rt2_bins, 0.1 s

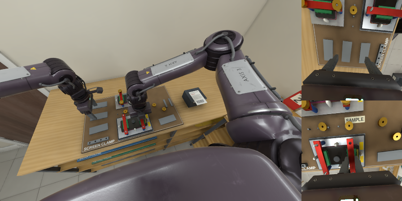R 398 -39 81, 0 0 -100, 1 -100 0, 17. L 496 211 119, 0 -1 -100, -100 0 0, 83. Base. Camera 127 -19 622, 57 -16 -81, -27 -96 0

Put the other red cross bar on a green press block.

0 128 128 127 128 128 128 255 128 128 128 128 128 128 62 128 128 128
